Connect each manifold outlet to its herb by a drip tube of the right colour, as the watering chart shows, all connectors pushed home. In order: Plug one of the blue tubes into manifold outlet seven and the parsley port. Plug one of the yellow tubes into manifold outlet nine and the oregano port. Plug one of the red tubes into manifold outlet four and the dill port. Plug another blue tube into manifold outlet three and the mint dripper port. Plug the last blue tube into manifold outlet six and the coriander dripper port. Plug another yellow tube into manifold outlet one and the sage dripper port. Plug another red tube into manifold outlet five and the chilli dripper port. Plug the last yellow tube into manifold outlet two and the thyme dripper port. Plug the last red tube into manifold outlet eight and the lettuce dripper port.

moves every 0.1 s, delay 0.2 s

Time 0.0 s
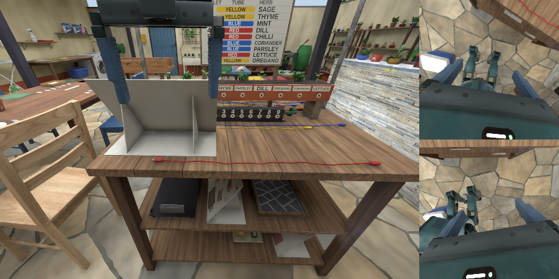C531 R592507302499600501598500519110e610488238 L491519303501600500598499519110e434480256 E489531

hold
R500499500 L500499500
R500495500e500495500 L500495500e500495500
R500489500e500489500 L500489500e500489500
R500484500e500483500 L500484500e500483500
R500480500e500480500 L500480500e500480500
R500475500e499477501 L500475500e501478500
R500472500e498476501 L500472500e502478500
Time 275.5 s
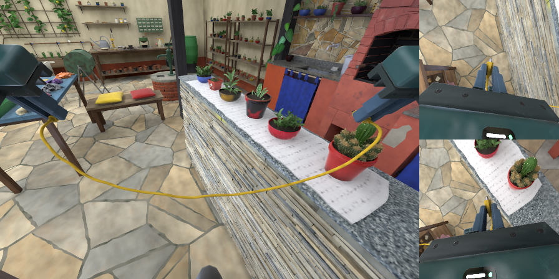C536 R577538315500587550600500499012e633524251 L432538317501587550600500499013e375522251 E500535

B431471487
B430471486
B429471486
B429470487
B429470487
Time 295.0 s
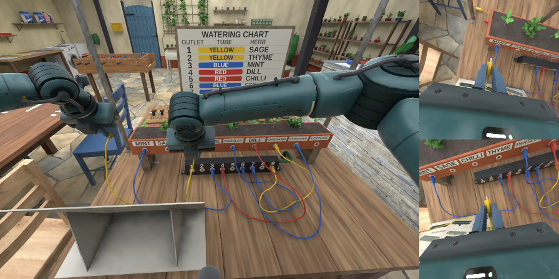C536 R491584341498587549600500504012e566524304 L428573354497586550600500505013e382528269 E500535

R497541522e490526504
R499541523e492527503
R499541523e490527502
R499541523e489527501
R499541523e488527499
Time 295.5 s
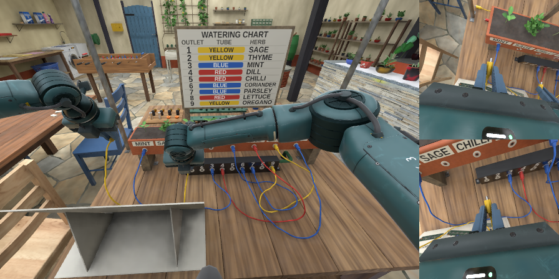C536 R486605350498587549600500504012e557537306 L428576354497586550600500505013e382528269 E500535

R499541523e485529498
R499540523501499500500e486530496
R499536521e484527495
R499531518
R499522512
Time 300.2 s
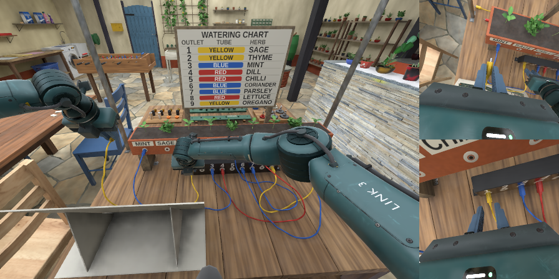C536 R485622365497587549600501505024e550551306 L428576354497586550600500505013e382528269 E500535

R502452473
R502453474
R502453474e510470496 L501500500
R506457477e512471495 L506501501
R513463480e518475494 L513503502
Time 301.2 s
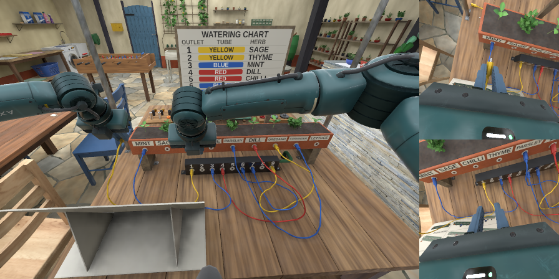C536 R496580342497587549600501505024e571522303 L437578355497587550600500505013e386527275 E500535

R538501502 L538522514
R526500501 L526528516
R515500501 L514532519
R506500501 L505536521
R502500500 L501538522
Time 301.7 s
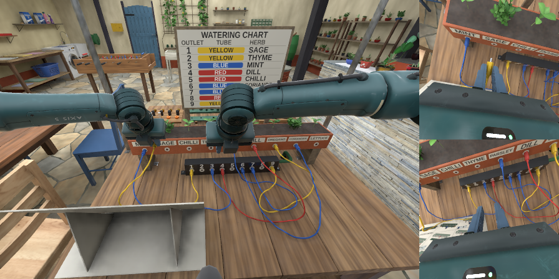C536 R516580343497587549600501505024e590522298 L458589362497587550600500505013e401528290 E500535

L499537520
L499532518
L499525514
L499517510
L499510505
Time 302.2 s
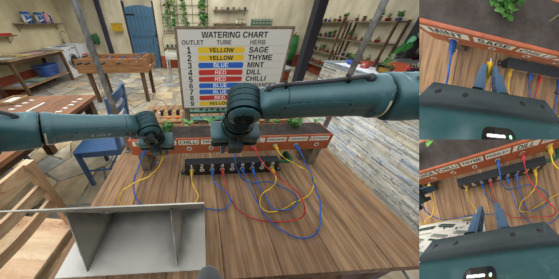C536 R518580343497587548600501505024e592522297 L460607373497587550600500505013e408538297 E500535

hold
hold
hold
hold
hold
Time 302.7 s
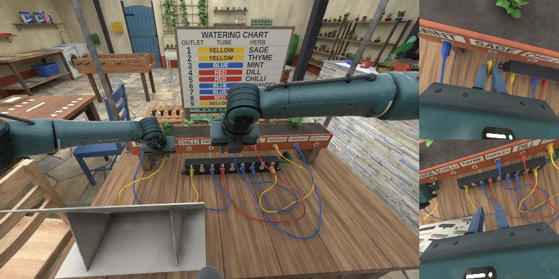C536 R518580343497587549600501505024e592522297 L459612376497587550600500505013e410541298 E500535

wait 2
L501500505500499499500
L501500510
L500500510
L500500508
L500500508
L500500511501500500500
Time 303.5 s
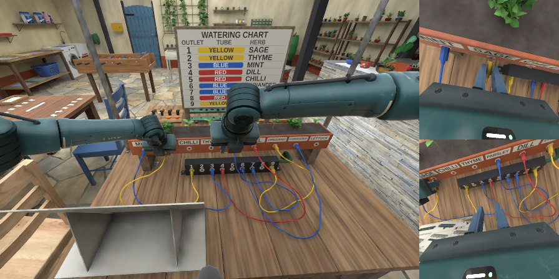C536 R518580343497587548600501505024e592522297 L459612379498587550600499506013e412542299 E500535

R500501501 L499500514
L499500518
L499500522
L498500524
L499500521
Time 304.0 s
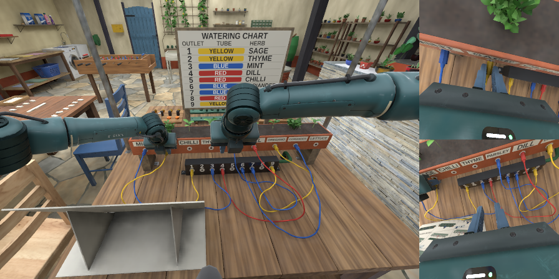C535 R518580344497587549600501505024e592522299 L459612382497588547600500506013e415543302 E500535

hold
L499499519
L499499517
L499499512
L500499507
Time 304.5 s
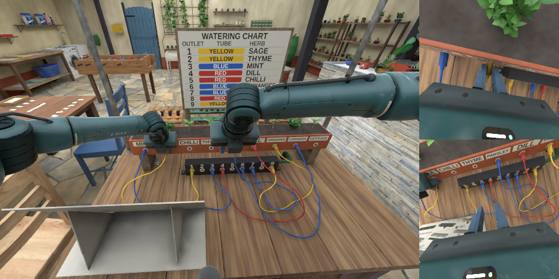C535 R518580344497587549600501505024e592522299 L459613383497589546600500506013e416544302 E500535

L500499505
L501499503
L501499503
hold
hold
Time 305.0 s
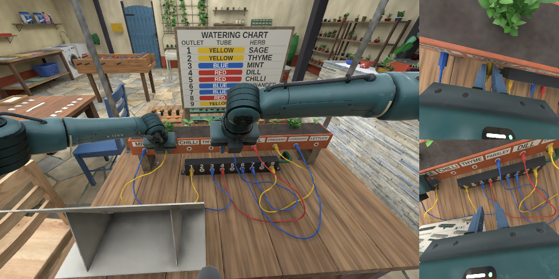C536 R518580343497587549600501505024e592522297 L459612381497587549600499506013e414543300 E500535

L500500500500500500500
hold
hold
hold
L500500500500500500512
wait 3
L500498499
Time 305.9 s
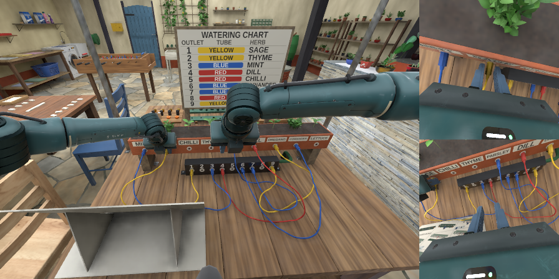C536 R518580343497587549600501505024e592522297 L459612381498587549600499506025e414543300 E500535

L500493497502500500500
L500484494
L501475487
L501466482
L501459477
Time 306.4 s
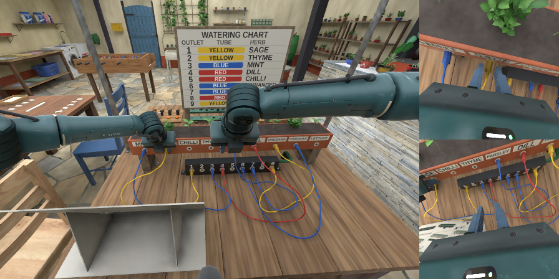C536 R518580343497587548600501505024e592522297 L459608379498586551600499506025e412541299 E500535

R501499499 L501455473
R504497497 L500455470
R509492492 L499456467
R517485486501501500500 L496458462
R525478480 L494460457499501500500
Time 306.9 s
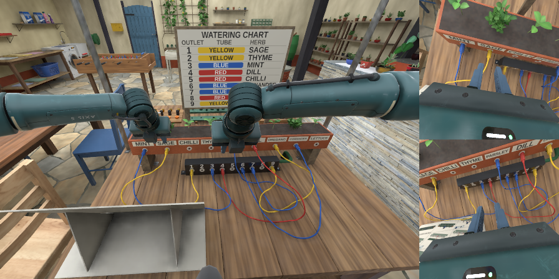C536 R519579342497587548600501505024e592522297 L459586366498586551600499506025e404530293 E500535

R533472474500502500500 L491463453e476483472
R538468471 L489465450500502500500e475485468
R540466469500502500500 L489466448e476488467
R541466468 L489466447500502500500e478492467
R541465468500502499500 L489466447e480493467
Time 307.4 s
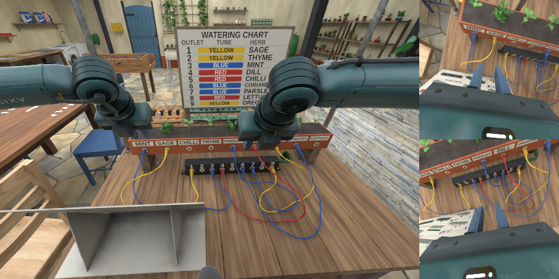C536 R535566330498587549600501503024e607518286 L455567342499586551600499503025e392521279 E500535

R539467469 L489467449499501500500
R535471472500501499500 L490471455499501500500
R529477478 L492476463
R520483485500501499500 L494484474499501501500
R512489491 L496490485
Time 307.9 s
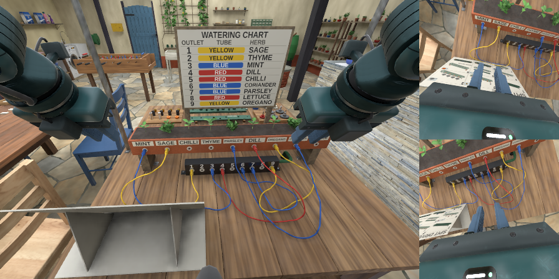C536 R554549314499586550600500501024e624517267 L450550317500585552600499501025e382518263 E500535

L498496494
hold
hold
hold
hold
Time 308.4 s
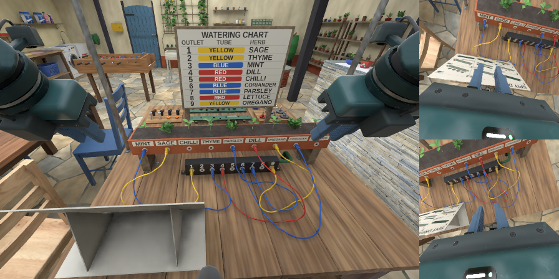C536 R558546311500586550600500500024e627518261 L448547311500586551600500500025e380518259 E500535

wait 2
B500498500
B500496500
R501500500 B500494501
B499492501
B499490501
B498488501
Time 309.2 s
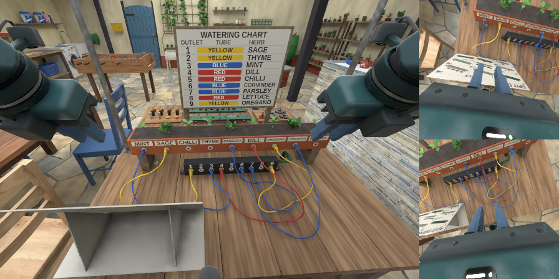C536 R558546311500586550600500500024e627518261 L448547311500586551600500500025e380518259 E500535

B498487501
B498485502
B499484502
B498482502
B498480502
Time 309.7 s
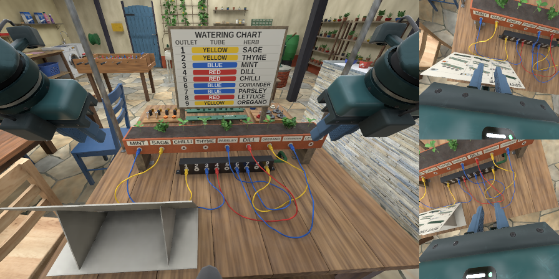C536 R558546311500586550600500500024e627518261 L448547311500586551600500500025e380518259 E500535

B497478503
B497477503
B497475503
B497474503
B497472503
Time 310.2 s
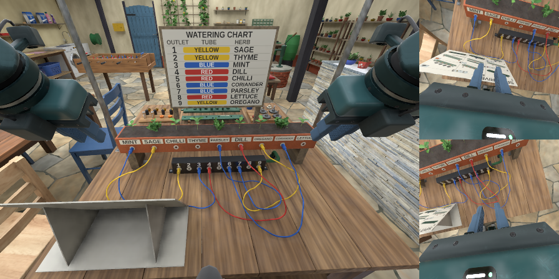C536 R558546311500586550600500500024e627518261 L448547311500586551600500500025e380518259 E500535

B497471503
B496470503
B496469504
B496467504
B496466504
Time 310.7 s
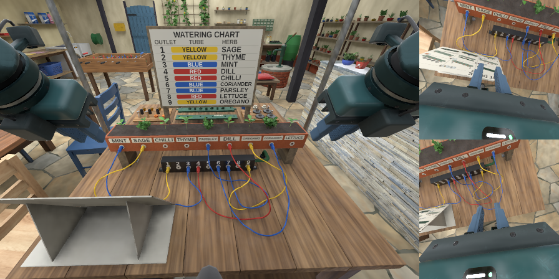C536 R558546311500586550600500500024e627518261 L448547311500586551600500500025e380518259 E500535

B496465504
B496464504
B496462504
B496462504
B495461504
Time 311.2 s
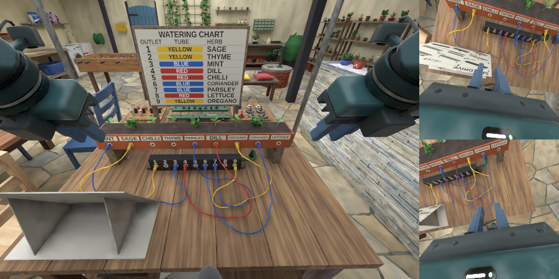C536 R558546311500586550600500500024e627518261 L448547311500586551600500500025e380518259 E500535

B495460504
B495460505
B496459505
L500500500 B496459505
B495458505
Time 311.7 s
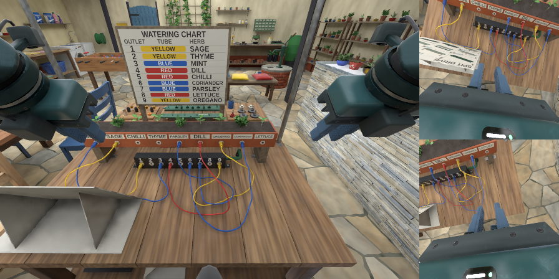C536 R558546311500586550600500500024e627518261 L448547311500586551600500500025e380518259 E500535

B495458505
B495457505
B495457504
B495457504
B495457505
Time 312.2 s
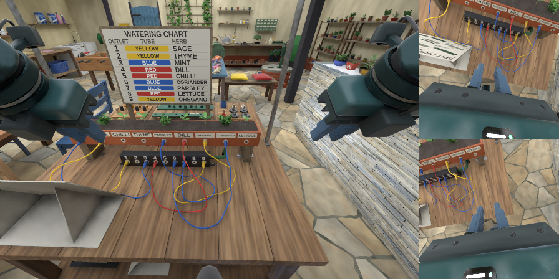C536 R558546311500586550600500500024e627518261 L448547311500586551600500500025e380518259 E500535

B495457505
B495458505
B495458505
B495458505
B495458505
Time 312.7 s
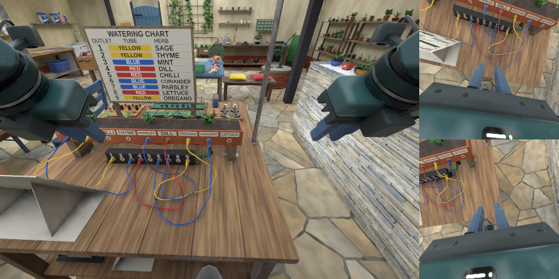C536 R558546311500586550600500500024e627518261 L448547311500586551600500500025e380518259 E500535

B495458505
B495459505
B496460504
B496461504
B496461504
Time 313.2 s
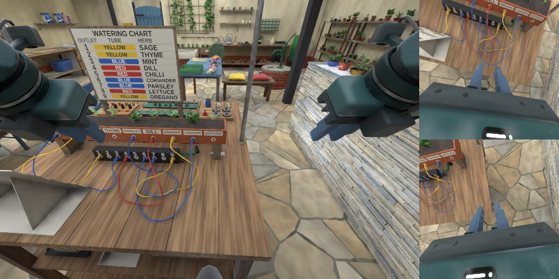C536 R558546311500586550600500500024e627518261 L448547311500586551600500500025e380518259 E500535

B495461504
B495462504
B496464504
B496465504
B496466504
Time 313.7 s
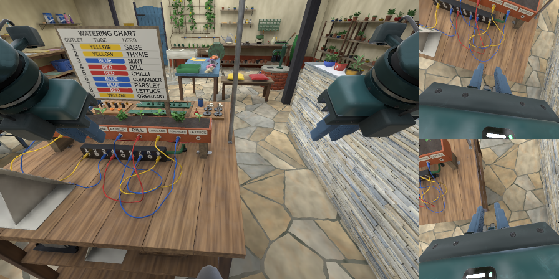C536 R558546311500586550600500500024e627518261 L448547311500586551600500500025e380518259 E500535

B496467504
B497468504
B497470504
B497471503
B496472503
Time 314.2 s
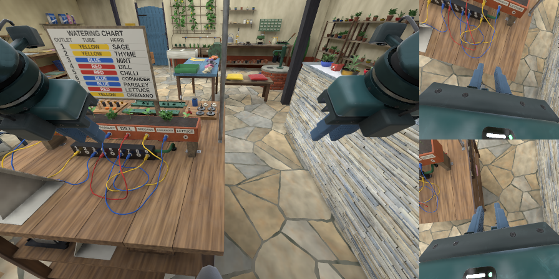C536 R558546311500586550600500500024e627518261 L448547311500586551600500500025e380518259 E500535

B496473503
B497475503
B498477503
B498479502
B497480502
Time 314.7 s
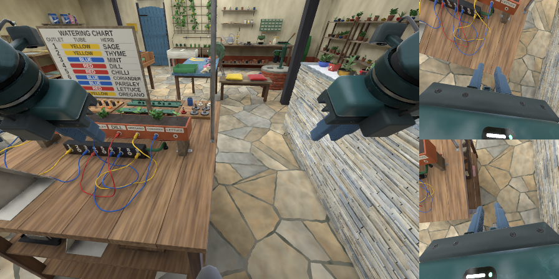C536 R558546311500586550600500500024e627518261 L448547311500586551600500500025e380518259 E500535

B497481502
B498483502
B499485502
B499487502
B499489501
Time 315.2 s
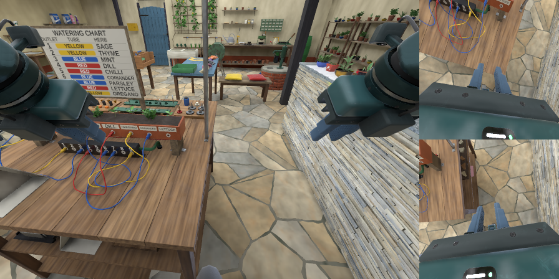C536 R558546311500586550600500500024e627518261 L448547311500586551600500500025e380518259 E500535

B499490501
B499492501
B499494501
B499496500
hold
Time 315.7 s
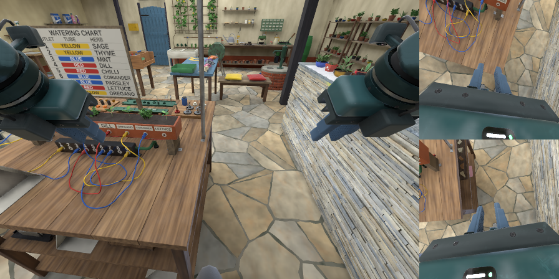C536 R558546311500586550600500500024e627518261 L448547311500586551600500500025e380518259 E500535

hold
hold
hold
B501499501
B502497503
